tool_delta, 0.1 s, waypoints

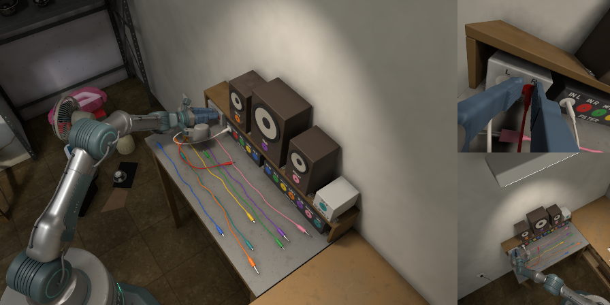R -93 1109 1084, 84 33 43, 49 -13 -86, 19. Base. Camera 1167, -2 78 62, 100 3 0

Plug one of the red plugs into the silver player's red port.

R501505488499499500500 B500500500
